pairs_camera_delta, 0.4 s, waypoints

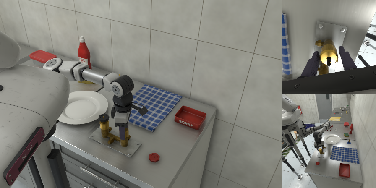R -69 154 1104, -1 82 57, -14 56 -82, 47. Base. Camera 841, 1 -82 -57

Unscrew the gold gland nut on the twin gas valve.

position x=+0 y=-1 z=+0 rotation rx=+0.1 ry=-3.7 rz=-2.6 grip=-47 | base forward=+0 left=+0 turn_left=+0.0
